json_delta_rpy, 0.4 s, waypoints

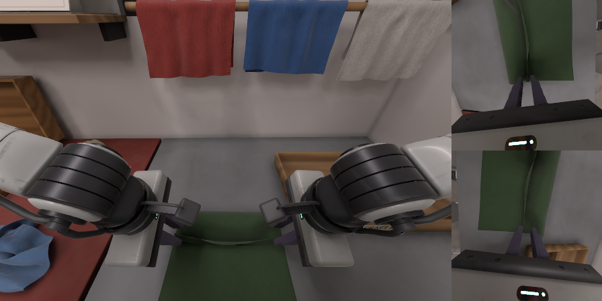R 358 -116 40, 32 11 -94, 95 1 32, 23. L 357 107 41, 31 -10 -94, -95 0 -32, 22. Base. Camera 157 0 412, 80 0 -60, 0 -100 0

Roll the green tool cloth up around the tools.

{"right": {"position": {"x": 19.8, "y": 16.5, "z": 50.3}, "rotation": {"roll": -2.1, "pitch": 7.8, "yaw": -0.8}, "grip": 0.36}, "left": {"position": {"x": 12.6, "y": 33.4, "z": 46.8}, "rotation": {"roll": 1.1, "pitch": 5.9, "yaw": 0.5}, "grip": 0.21}, "base": {"forward": -0.1, "left": 0.0, "turn_left": 0.0}}
